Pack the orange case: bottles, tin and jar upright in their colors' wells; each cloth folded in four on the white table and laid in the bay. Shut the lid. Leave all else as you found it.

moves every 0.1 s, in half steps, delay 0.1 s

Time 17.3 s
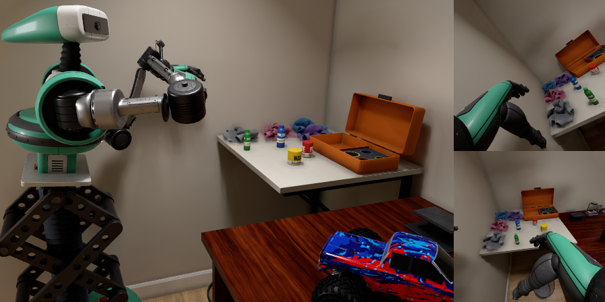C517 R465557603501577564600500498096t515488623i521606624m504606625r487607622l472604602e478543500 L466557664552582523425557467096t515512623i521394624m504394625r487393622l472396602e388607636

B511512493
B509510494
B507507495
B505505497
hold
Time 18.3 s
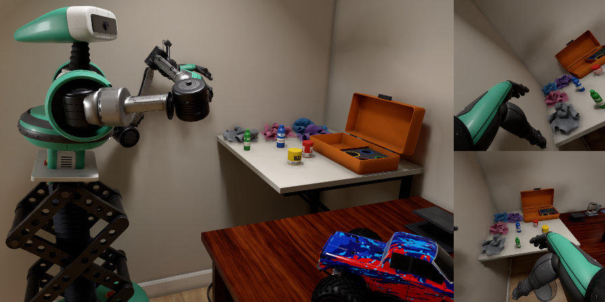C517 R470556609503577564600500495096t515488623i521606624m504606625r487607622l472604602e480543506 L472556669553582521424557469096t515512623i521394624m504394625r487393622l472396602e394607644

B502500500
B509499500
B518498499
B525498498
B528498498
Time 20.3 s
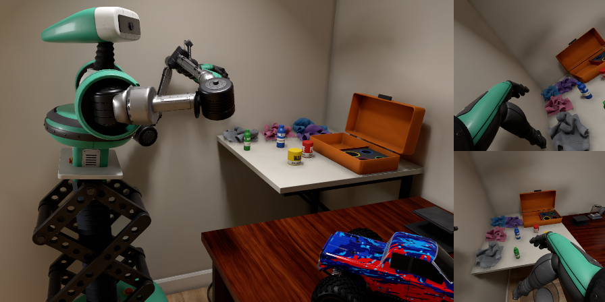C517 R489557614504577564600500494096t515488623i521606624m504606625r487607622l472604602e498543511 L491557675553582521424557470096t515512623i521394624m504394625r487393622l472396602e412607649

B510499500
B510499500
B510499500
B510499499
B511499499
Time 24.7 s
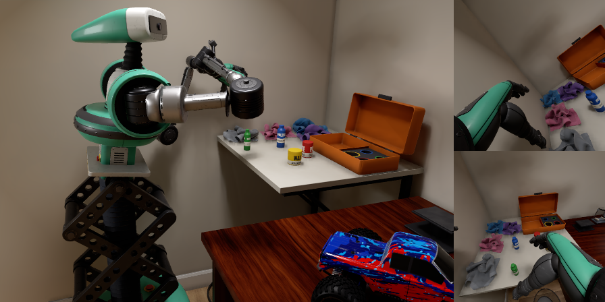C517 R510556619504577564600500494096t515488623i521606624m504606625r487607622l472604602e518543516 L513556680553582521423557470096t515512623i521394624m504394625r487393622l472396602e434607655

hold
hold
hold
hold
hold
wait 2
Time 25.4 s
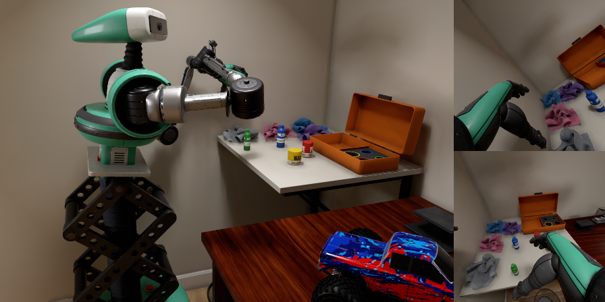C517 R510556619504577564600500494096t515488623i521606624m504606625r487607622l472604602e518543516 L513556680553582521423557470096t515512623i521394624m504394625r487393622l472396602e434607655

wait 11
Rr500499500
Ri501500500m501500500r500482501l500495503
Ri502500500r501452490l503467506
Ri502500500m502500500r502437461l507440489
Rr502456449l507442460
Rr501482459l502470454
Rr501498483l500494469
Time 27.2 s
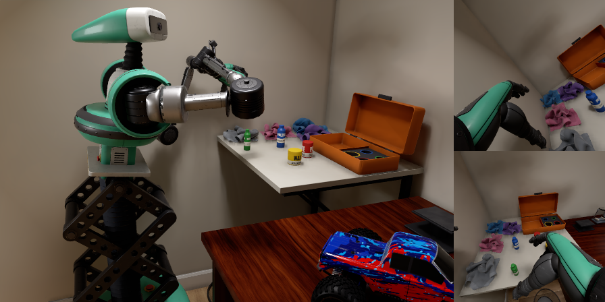C517 R510556619504577564600500494096t515488623i523606624m506606625r489541579l478538580e518543516 L513556680553582521423557470096t515512623i521394624m504394625r487393622l472396602e434607655

Rl501502489
R500500500t500502501i501495501m500498500r500500496l501500496
R502508503t500507501i501489501m500492500l501500498
R506516506502498499500t500511501i500486501m500488500r500500497
R508526509504498499500t500512501i500488500m500488500
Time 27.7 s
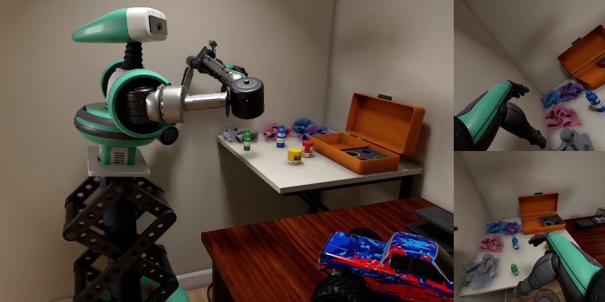C517 R510558620504577564600500494092t515492624i524597626m506601625r490540567l479539560e518544516 L513556680553582521423557470096t515512623i521394624m504394625r487393622l472396602e434607655

R512536511504498499500t500512500i500491500m500488500
R518550517506498501500t500506500i500496500m500495500
R521560522507498500500t500505500i500497500m500495500
R524566525509496499500t500504500m500499500e499536491
R524566525509496499500t500512500i500494500m500494500r500500498l500501499e499534491
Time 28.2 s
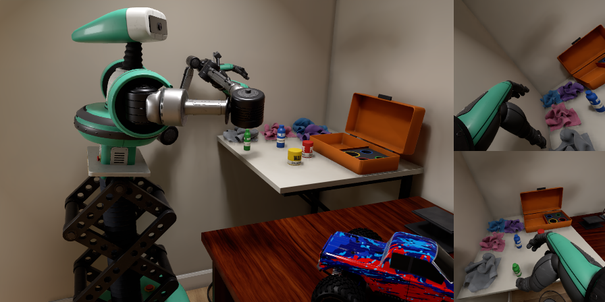C517 R514568624503574568600501496068t515505624i524587626m506589625r490540567l479539559e518551515 L513556680553582521423557470096t515512623i521394624m504394625r487393622l472396602e434607655

R524566522509496499500t499500500i500499500m500499500r500500499l500501500e497536495
R521566522509496499500t500499500i500501500m500498500e495538496
R519556518506496498500l500500501
R515544516504498499500t500499500
R509530511504498499500
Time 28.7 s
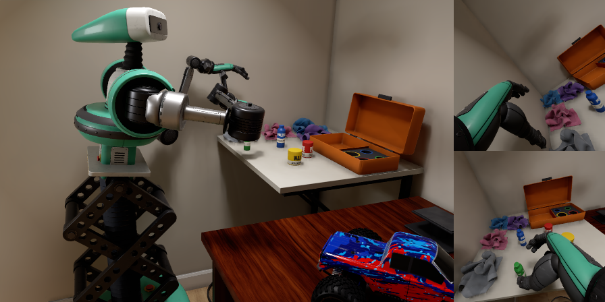C517 R520586631500568573600500500062t515508625i524585626m506585625r490540566l478540559e517562514 L513556680553582521423557470096t515512623i521394624m504394625r487393622l472396602e434607655

R504520507
R504508502
hold
hold
hold
R500500500
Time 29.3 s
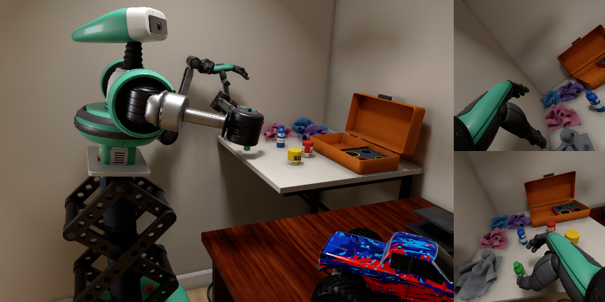C517 R521590633500567574600500501062t515508625i524585626m506585625r490540566l478539560e517563514 L513556680553582521423557470096t515512623i521394624m504394625r487393622l472396602e434607655

L503496501
R499504503 L506490501501500497500
R499506503 L511484502502500496500
R501510504 L517478503502500496500
R500514507 L522468505503500493500
R499518510 L529460505503500491500
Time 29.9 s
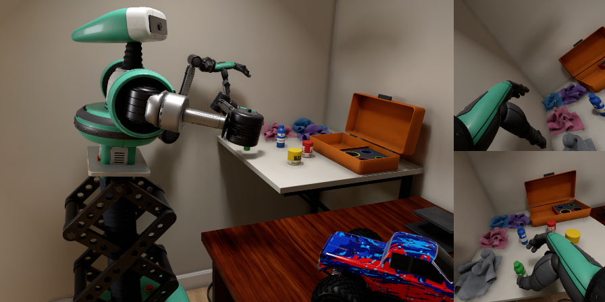C517 R521591633500567574600500501062t515508625i524585626m506585625r490540566l478539560e517564514 L515553681555581521425559471096t515512623i521394624m504394625r487393622l472396602e436605656

R500520512 L533454507502500489500
R500520512e500504512 L536452508502500489500
R500520512 L536452508505500490500
R500520512 L536452508505500490500
R499520513 L535450506504502488500
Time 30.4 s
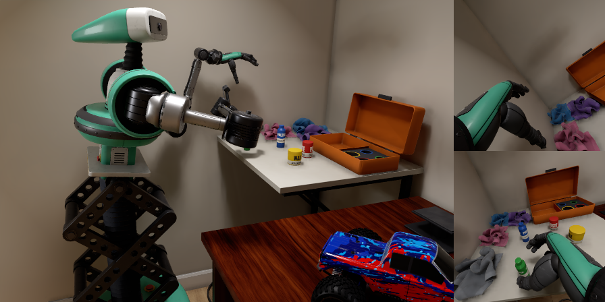C517 R521596636499567574600500501062t515508625i524585626m506585625r490540566l478539560e516566517 L524541682562575524430566473096t515512623i521394624m504394625r487393622l472396602e444598658

R500520514 L533452507504502488500
R500518514 L534452509504500488500
R500518514 L536452508504500488500
R499516513 L532456505503500491500
R500514512 L527464504503500491500
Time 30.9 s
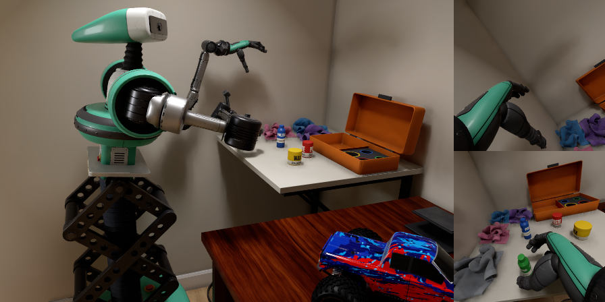C517 R521602640499567574600500501062t515508625i524585626m506585625r490540566l478539560e516569521 L534528685569567526437574476096t515512623i521394624m504394625r487393622l472396602e451590660

R501510509 L519474504
R499506506 L512482504501500494500
L506488501
R500500500
R500500500 L500498500
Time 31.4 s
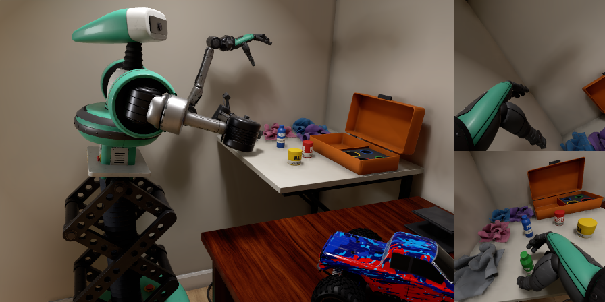C517 R521604642499567574600500501062t515508625i524585626m506585625r490540566l478539560e515571523 L539521686573563527441577477096t515512623i521394624m504394625r487393622l472396602e455586660

hold
hold
Rt500505500i500495500m500495500
hold
Rm500495500
Rt500504500i500495500m500495500
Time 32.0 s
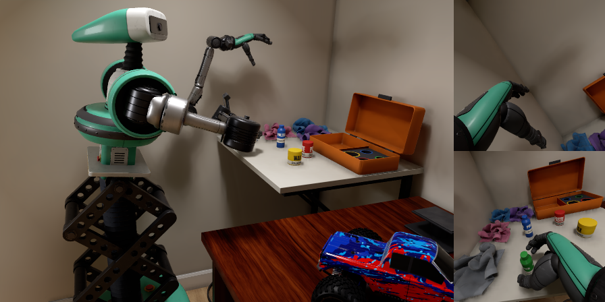C517 R521604642499567575600500500053t515512625i524581626m506581625r490540566l478539560e515571523 L539521686573563527441578477096t515512623i521394624m504394625r487393622l472396602e455586660

Rt500504500i500495500m500495500
Rt500504500i500495500m500495500
Rt500504500i500495500m500495500
Rt500504500i500494500m500495500
Rt500504500i500495500m500495500
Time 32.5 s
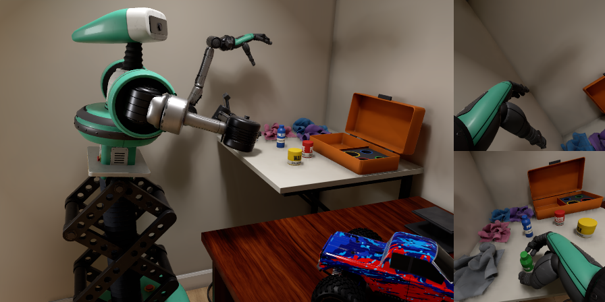C517 R521604642499567575600500500040t515518625i524573626m506573625r490540566l478539560e515571523 L539521686573563527441578477096t515512623i521394624m504394625r487393622l472396602e455586660

Rt500505500i500494500m500495500
Rt500505500i500494500m500495500
Rt500505500i500494500m500495500
Rt500505500i500494500m500495500
Rt500505500i500494500m500495500
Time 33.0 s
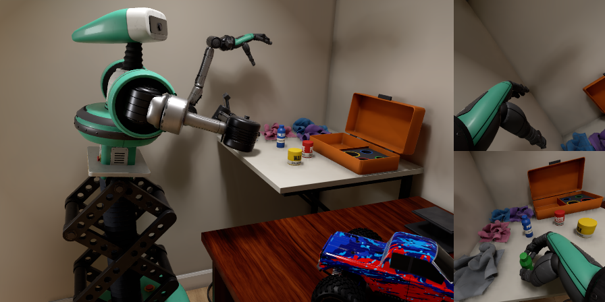C517 R521604642499567575600500500026t515524625i524565626m506566625r490540566l478539560e515571523 L539521686573563527441578477096t515512623i521394624m504394625r487393622l472396602e455586660

Rt500501500i500499500m500495500
Rt500504499i499497499m500499499
Rt500512497i499494498m500497498r500501499l501500498
Rt501519495i499491497m500494497r500500497
Rt501519495i499490497m500492497l501500497
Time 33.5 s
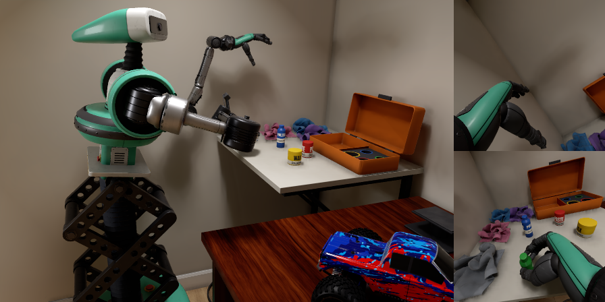C517 R521604642499567574600500500022t515526625i524563626m506563625r490540565l479540559e515571523 L539521686573563527441578477096t515512623i521394624m504394625r487393622l472396602e455586660

Rt502519495m500491497r500500497
Ri498490497r500500497l500500498
Rr500500497l500500498
Rr500500497l500500498
R500494500
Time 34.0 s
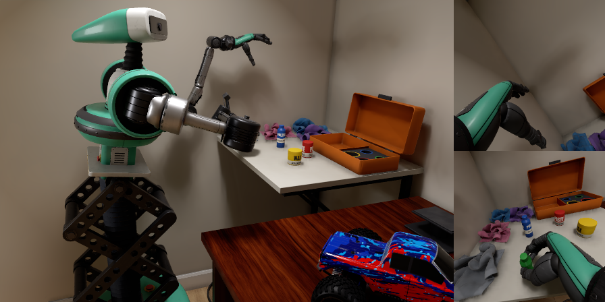C517 R521604642499567574600500500021t515526625i524563626m506563625r490540560l479540555e515571523 L539521686573563527441578477096t515512623i521394624m504394625r487393622l472396602e455586660

R500482500r500501497l500501498e503486501
R502468499e504480499
R503456498501502502500e506476498
R506450494r500501499l500501498
R511446491500506500500
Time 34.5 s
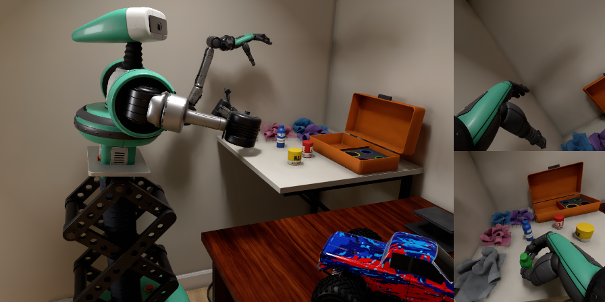C517 R522596642500566575600501500021t515526625i524563626m506563625r490541557l478541552e516566523 L539521686573563527441578477096t515512623i521394624m504394625r487393622l472396602e455586660

R524452482500510500500
R542458470500512500500t503519495r499501499
R557464456500514500500e506478465
R566470447500516500500e504478459
R572476446500516500500e501484458
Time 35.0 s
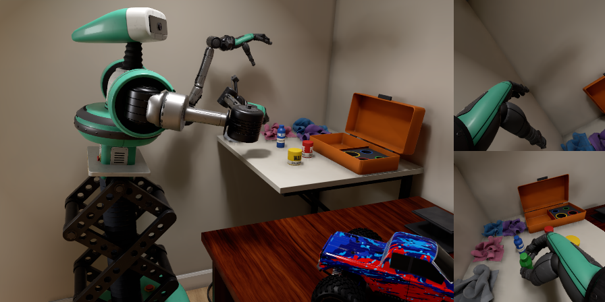C517 R533586634508567574599501489021t516526625i524563626m506563625r490542556l478541551e517562518 L539521686573563527441578477096t515512623i521394624m504394625r487393622l472396602e455586660

R573484447500516500500e500490460
R571492451500516500500e499494465
R569496455500514500500e497496471
R566498459500512500500e498496475
R567500461500512500500e497498478
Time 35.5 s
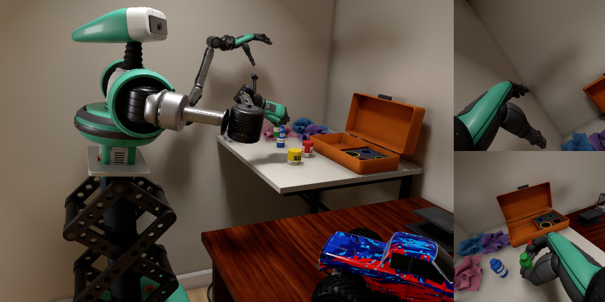C517 R554583620518567572597501475021t516526625i524563626m506563625r490542556l478542551e517559507 L539521686573563527441578477096t515512623i521394624m504394625r487393622l472396602e455586660

R566500462500512500500e498498482
R567498461499512498500e497496485
R569500462499512498500e498498489
R570500464502514499500e499498491
R570500464500514500500
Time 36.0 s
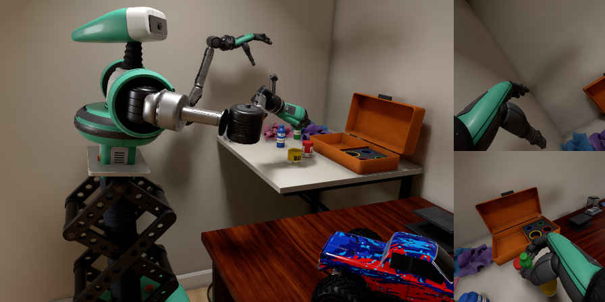C517 R571583612525567570594500465021t516526625i524563626m506563625r490542556l478542551e517559504 L539521686573563527441578477096t515512623i521394624m504394625r487393622l472396602e454585660

R571498466500512500500
R572498467500512500500
R572500467500512500500
R572498467500512500500
R575500468499512498500e504492517
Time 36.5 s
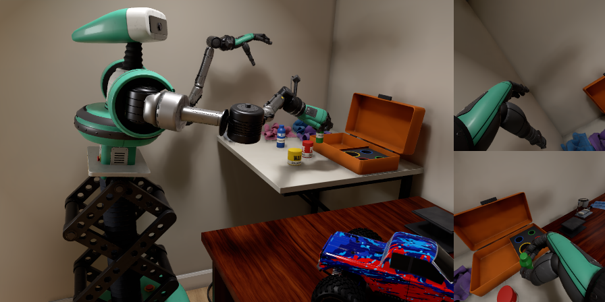C517 R594584602533567566589501454021t516526625i524563626m506563625r490542556l478542551e517559505 L539521686573563527441578477096t515512623i521394624m504394625r487393622l472396602e455586660

R570498471501512497500e503490519
R558498476502510499500
R542496484500508500500
R527500490
R516498495
